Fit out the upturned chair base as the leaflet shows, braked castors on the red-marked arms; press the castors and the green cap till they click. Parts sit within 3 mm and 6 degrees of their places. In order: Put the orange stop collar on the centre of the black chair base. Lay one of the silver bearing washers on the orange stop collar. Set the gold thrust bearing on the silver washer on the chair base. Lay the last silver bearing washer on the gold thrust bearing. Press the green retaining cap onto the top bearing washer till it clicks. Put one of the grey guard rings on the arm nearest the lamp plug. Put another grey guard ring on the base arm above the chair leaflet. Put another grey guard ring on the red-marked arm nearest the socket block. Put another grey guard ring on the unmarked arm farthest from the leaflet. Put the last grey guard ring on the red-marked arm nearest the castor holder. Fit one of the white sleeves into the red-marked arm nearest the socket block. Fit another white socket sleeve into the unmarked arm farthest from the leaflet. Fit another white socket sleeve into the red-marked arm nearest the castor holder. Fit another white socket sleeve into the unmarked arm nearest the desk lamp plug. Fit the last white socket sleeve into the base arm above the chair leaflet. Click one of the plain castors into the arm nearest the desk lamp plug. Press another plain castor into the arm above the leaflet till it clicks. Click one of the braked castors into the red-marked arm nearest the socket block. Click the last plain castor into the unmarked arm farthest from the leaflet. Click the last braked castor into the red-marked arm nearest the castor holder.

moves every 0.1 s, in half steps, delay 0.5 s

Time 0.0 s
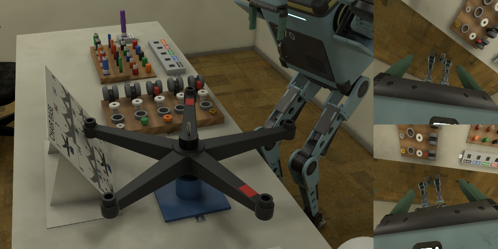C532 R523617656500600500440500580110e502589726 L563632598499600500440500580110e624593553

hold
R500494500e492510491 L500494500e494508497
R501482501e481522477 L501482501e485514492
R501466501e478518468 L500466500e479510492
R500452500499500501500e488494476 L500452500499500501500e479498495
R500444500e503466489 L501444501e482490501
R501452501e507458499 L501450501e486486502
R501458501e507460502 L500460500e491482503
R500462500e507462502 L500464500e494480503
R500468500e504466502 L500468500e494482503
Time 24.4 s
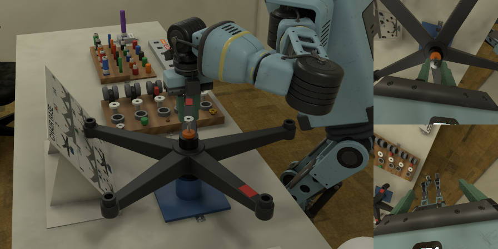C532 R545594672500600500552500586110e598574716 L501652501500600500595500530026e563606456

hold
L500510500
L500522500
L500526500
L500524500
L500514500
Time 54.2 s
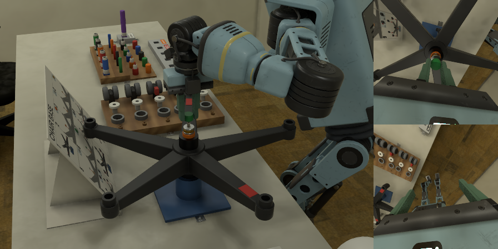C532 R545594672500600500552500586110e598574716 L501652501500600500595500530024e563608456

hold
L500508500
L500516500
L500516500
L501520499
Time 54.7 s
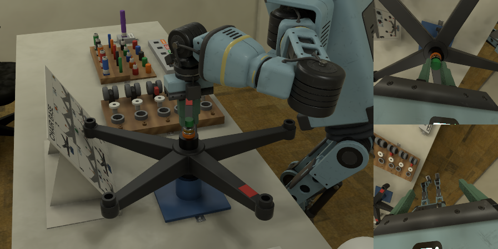C532 R545594672500600500552500586110e598574716 L501655501500600500596500530024e564608456

L501524499500500497500
L501528499
L501530499
hold
hold
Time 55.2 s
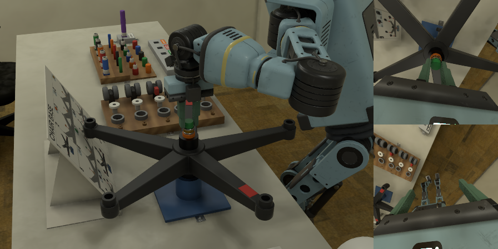C532 R545594672499600500552500586110e598574716 L501656501499600500595501530024e564607456

hold
L501510499e500508500
L501500499
L501498499
hold
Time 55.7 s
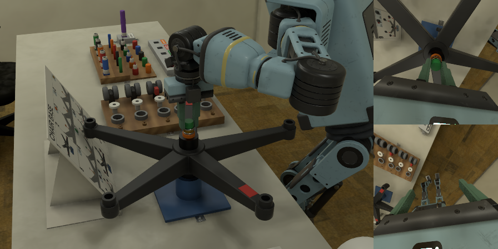C532 R545594672500600500552500586110e598574716 L501657501499600500596501530024e564607456

hold
hold
L501498499501500499510
hold
hold
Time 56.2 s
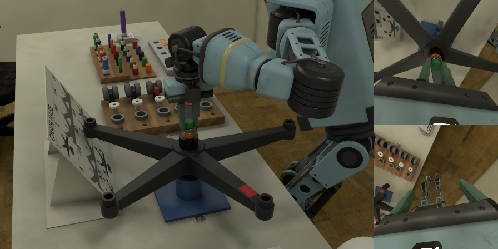C532 R545594672500600500552500586110e598574716 L501657501500600500596500530024e564608456

hold
hold
hold
L500484500
L497472506500500500527
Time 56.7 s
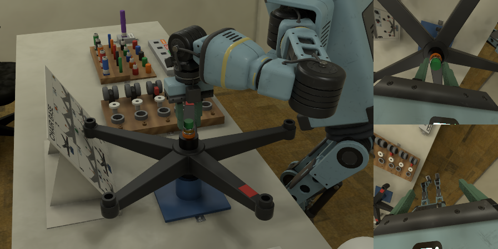C532 R545594672500600500552500586110e598574716 L501656500500600501596500530034e564608456

L481492529
L463520554
L451534571e408500513
L448538579e393504523
L445538582e394500530
L446538580e395502538
L449542580
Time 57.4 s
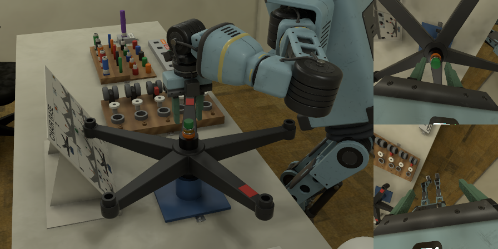C532 R545594672500600500552500586110e598574716 L499654505500600501596500530060e556607457

L444534580500500503500
L448542579
L446538580
L446538580
L446540580
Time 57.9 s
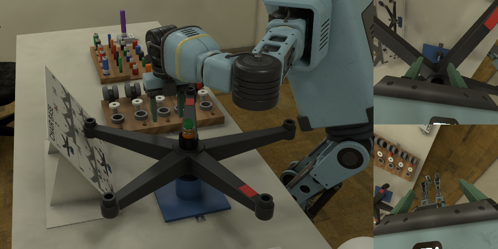C532 R545593672500600500552500586110e598574716 L484664526501600500596499530061e527608466

L448538579
L446538580
L446538580
L446538580e450516588
L446538580e457514589
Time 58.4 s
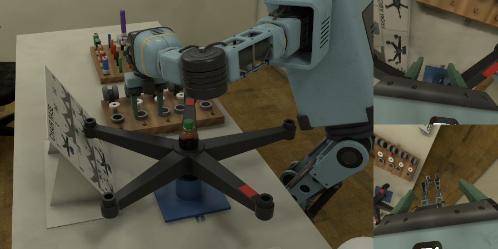C532 R545594672500600500552500586110e598574716 L469675548501600500595499530061e504611484

L448536579
L452536575
L457532565
L469522546
L479514528
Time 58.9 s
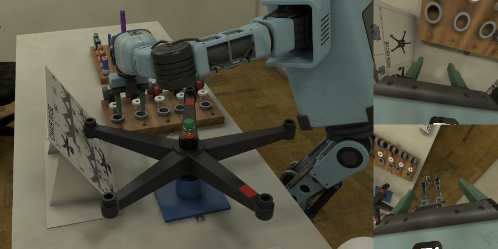C532 R545594672500600500552500586110e598574716 L454685571501600500595499530061e489616507

L488506514
L494502505
hold
hold
hold
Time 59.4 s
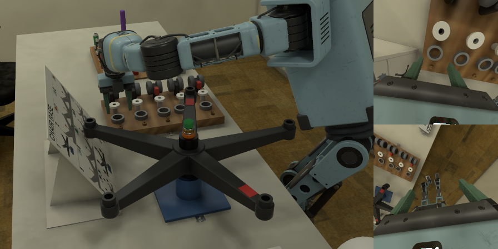C532 R545594672500600500552500586110e598574716 L443693588501600500595499530061e485621526

L500500500
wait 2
L500514500
L501530499
L501538499
L500536500
L501524501
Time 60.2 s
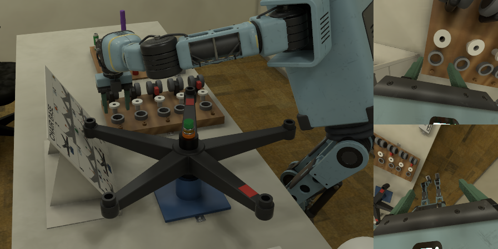C532 R545594672500600500552500586110e598574716 L442694589500600500596500530061e485621527

L501512501e498498504
L500504500
hold
hold
L500500500500500500477
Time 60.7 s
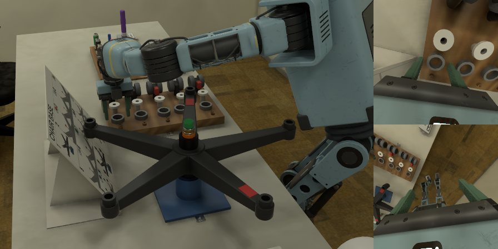C532 R545594672500600500552500586110e598574716 L442702589500600500595500530061e485625529

hold
hold
hold
hold
L500500500500500500493
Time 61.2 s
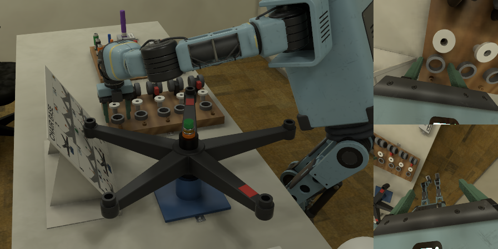C532 R545594672500600500552500586110e598574716 L442703589500600500596500530061e485625529

L500500500500500500504
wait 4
L500484500
L503468494
L509458469
L518454440
L525450419
L530448412
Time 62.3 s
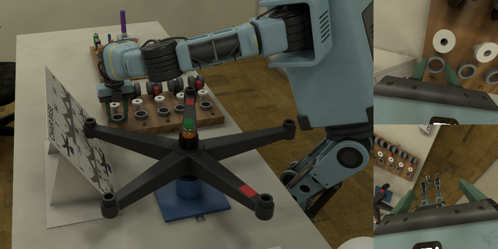C532 R545594672500600500552500586110e598574716 L442701589500600500596500530044e485624529

L528446410
L528446410
L528446410
L528448410
L527448409
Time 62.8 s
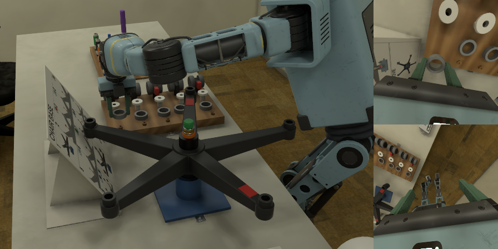C532 R545594672500600500552500586110e598574716 L447689572499600500595500530044e489617509

L527450409
L524454406
L520456404501500499500
L517462402
L515468399501500501500
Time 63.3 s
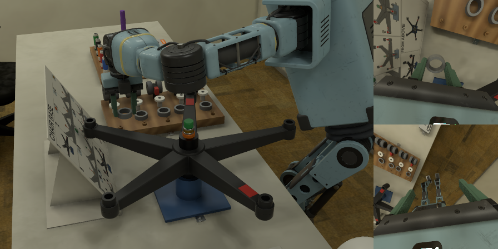C532 R545594672500600500552500586110e598574716 L455674548500600500595500530044e502611486

L510474397501500501500
L506476395503500500500e561500462
L504482393503500500500e556506469
L501488395504500502500
L498494395504500502500
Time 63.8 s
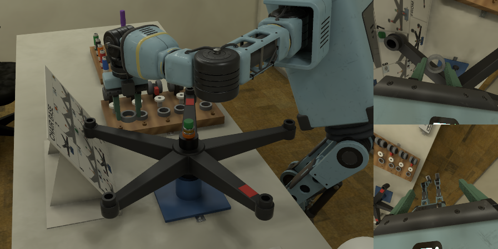C532 R545594672500600500552500586110e598574716 L461663521500600502596500530043e520607470

L494498394504500502500
L491502394504500502500
L489504392504500502500e514506495
L488504393506500503500
L488506396506500503500
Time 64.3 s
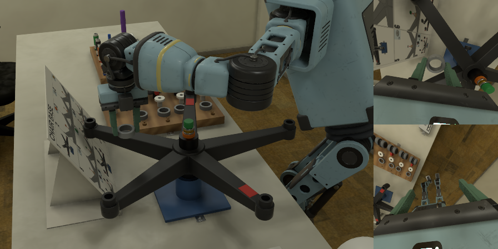C532 R545594672500600500552500586110e598574716 L462659492499600506596499529043e535608462

L490506402504500502500
L492504412
L492502436501500501500
L494502462
L496502481
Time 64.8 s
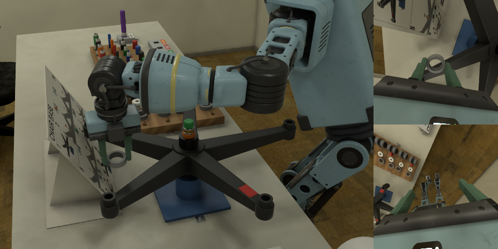C532 R545594672500600500552500586110e598574716 L459660462497599512596499529043e538608461

L499500490
hold
hold
hold
hold
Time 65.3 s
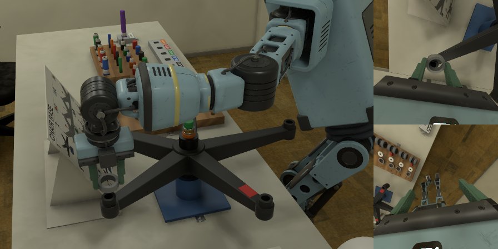C532 R545594672500600500552500586110e598574716 L458660447496599513596500529043e533608463

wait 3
L502508490
L502514482
L501514483
L500510492
L500510497
L500508500
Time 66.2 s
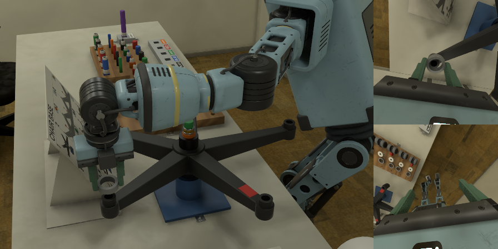C532 R545594672500600500552500586110e598574716 L458660446496599513596500529043e533608463

L500506503
L498504504
L500506503
L499508501
L500506500
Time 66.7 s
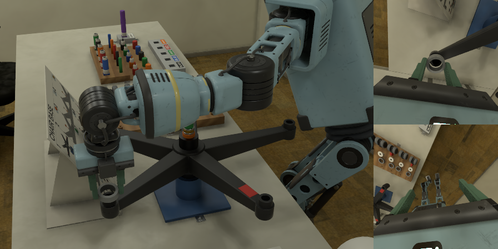C532 R545594672500600500552500586110e598574716 L458664443496599513596500529043e532608463

hold
hold
hold
L500506500489500497500
L500512500478500494500
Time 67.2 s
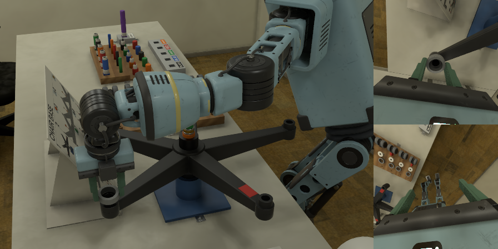C532 R545594672500600500552500586110e598574716 L458666444496599513596500529043e532608463

L500514500480500494500
L500512500489500497500
hold
L500502500
hold
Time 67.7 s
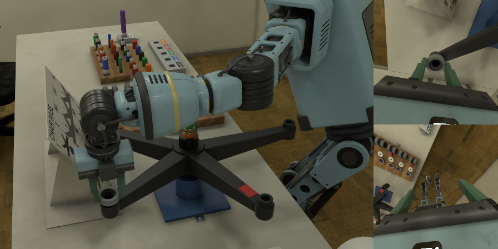C532 R545594672500600500552500586110e598574716 L458667444499600505596500529043e532608463

hold
L500502500500500500511
hold
hold
hold
hold
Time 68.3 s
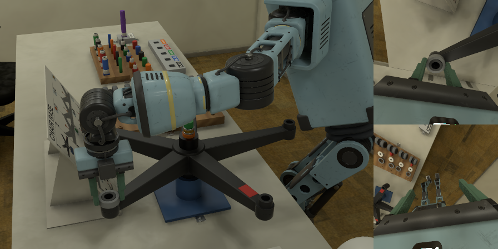C532 R545594672500600500552500586110e598574716 L458668444500600500596500529043e532607463

hold
L500484500
L500472506500500500507
L495474538
L490480575e506506497
L488482599
L488482607
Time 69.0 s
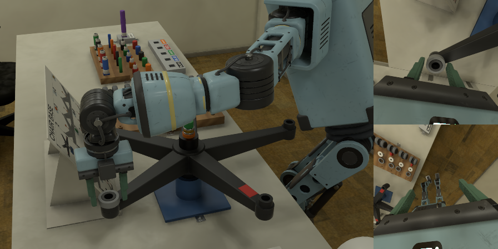C532 R545594672500600500552500586110e598574716 L458667444500600500596500529054e532607463

L489484609
L488484610
L488484610
L488484610
L491490610
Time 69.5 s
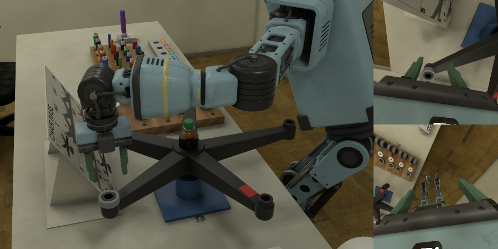C532 R545594672500600500552500586110e598574716 L456661464500600500596500529061e533608463

L492494612
L495502612
L498508612
L499514610
L501520609
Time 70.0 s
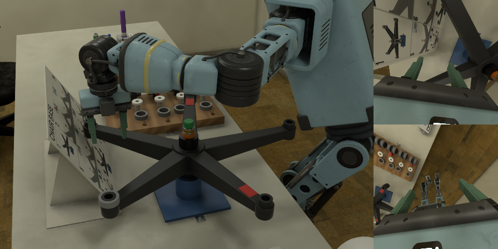C532 R545594672500600500552500586110e598574716 L452657494500600500596500529061e524607467

L505528608
L508534605e453502544
L509540604
L511542602
L515550598
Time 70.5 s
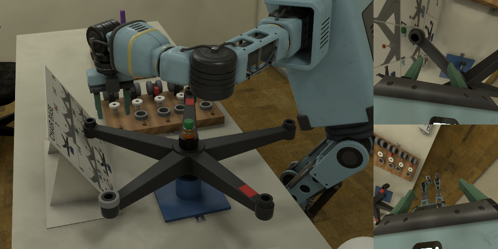C532 R545594672500600500552500586110e598574716 L452660525500600500596500529061e511608476

L514550597
L514552597e458516567
L517554597e462516568
L517554597e465522574
L515554595e469526575
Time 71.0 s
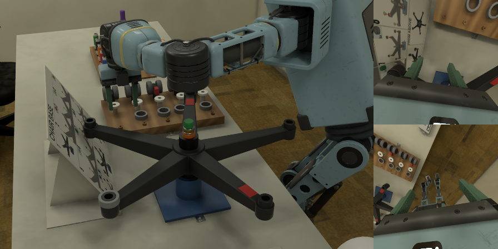C532 R545594672500600500552500586110e598574716 L455671553500600500596500529061e498611491

L514550591
L513544581
L509532560
L507520537
L504510519
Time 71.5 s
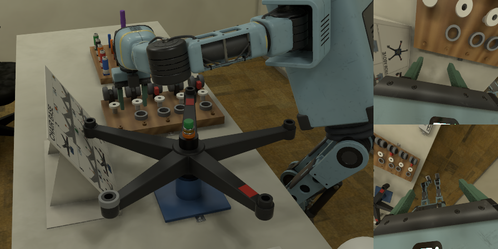C532 R545594672500600500552500586110e598574716 L459686580500600500596500529061e488616511

L501504507
L500502503
hold
hold
hold
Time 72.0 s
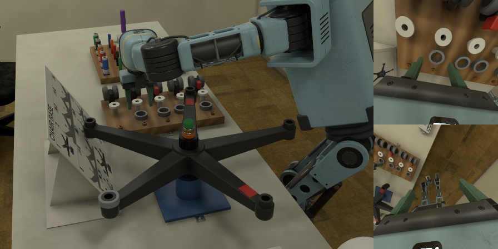C532 R545594672500600500552500586110e598574716 L461693594500600500596500529061e485622523

hold
L501516499
L501532499
L500538500
L500534500
L500526500
L500512500
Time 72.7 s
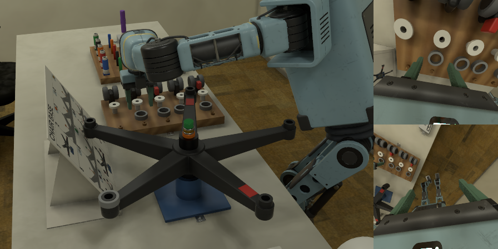C532 R545594672500600500552500586110e598574716 L461694595500600500596500529061e485622524

hold
hold
L500500500500500500477
hold
hold
